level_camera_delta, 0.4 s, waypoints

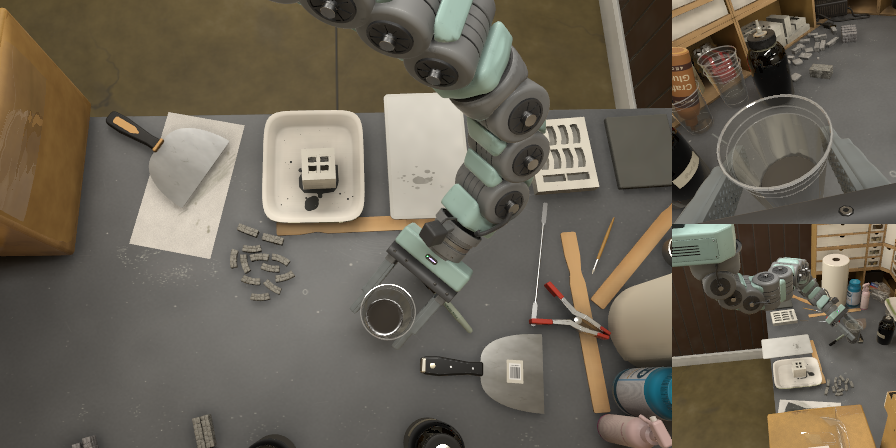R 55 843 86, -57 50 -65, -75 0 66, 69. Camera 981, -1 96 27, 100 1 0

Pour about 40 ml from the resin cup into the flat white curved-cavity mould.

R586498541505479508499
